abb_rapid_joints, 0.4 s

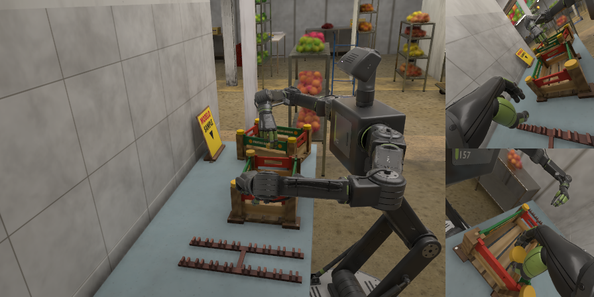R joints 87 68 -72 122 119 -70 -36, 348 -171 216, 1 5 -100, 1 100 5, 32, tips 15 22 124, 24 68 125, 7 71 125, -10 42 56, -22 42 51. L joints 94 65 -88 75 148 -74 -75, 502 293 238, 7 -40 -91, -18 90 -41, 26, tips 15 -26 125, 24 -67 125, 6 -67 125, -10 -40 66, -21 -39 59. Torso joints 430. Base. Camera 618 1231 804, -3 -92 -39, -100 7 -7
T_ROB_R: MoveAbsJ [87.0,67.8,-72.3,121.8,119.3,-70.2,-36.0], vmax, fine, tool0;
T_ROB_R: g_MoveTo 32.1;
T_ROB_R: Set_thumb [15.0,22.2,123.9];
T_ROB_R: Set_index [24.3,67.6,125.0];
T_ROB_R: Set_middle [7.1,70.9,125.1];
T_ROB_R: Set_ring [-9.6,42.1,56.1];
T_ROB_R: Set_little [-21.9,41.9,50.8];
T_ROB_L: MoveAbsJ [93.5,65.1,-88.4,75.1,148.3,-74.4,-74.9], vmax, fine, tool0;
T_ROB_L: g_MoveTo 26.1;
T_ROB_L: Set_thumb [15.3,-26.0,124.6];
T_ROB_L: Set_index [24.1,-66.9,125.3];
T_ROB_L: Set_middle [6.1,-67.4,125.1];
T_ROB_L: Set_ring [-9.7,-40.1,65.8];
T_ROB_L: Set_little [-21.1,-38.8,59.4];
Set_torso [430.0];
Set_base [0.0,0.0,0.0];

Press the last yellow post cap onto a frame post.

T_ROB_R: MoveAbsJ [84.7,69.4,-69.3,130.0,127.2,-75.1,-45.8], vmax, fine, tool0;
T_ROB_R: g_MoveTo 17.2;
T_ROB_R: Set_thumb [20.0,61.2,107.9];
T_ROB_R: Set_index [21.3,48.7,119.0];
T_ROB_R: Set_middle [5.1,49.9,117.1];
T_ROB_R: Set_ring [-10.6,43.1,55.1];
T_ROB_R: Set_little [-21.3,41.3,50.8];
T_ROB_L: MoveAbsJ [93.5,65.1,-88.4,75.0,148.3,-74.4,-74.9], vmax, fine, tool0;
T_ROB_L: g_MoveTo 26.3;
T_ROB_L: Set_thumb [15.3,-26.1,124.6];
T_ROB_L: Set_index [24.2,-66.9,125.2];
T_ROB_L: Set_middle [6.2,-67.6,125.3];
T_ROB_L: Set_ring [-9.7,-40.1,65.7];
T_ROB_L: Set_little [-21.4,-39.5,58.6];
Set_base [0.0,-0.1,0.0];
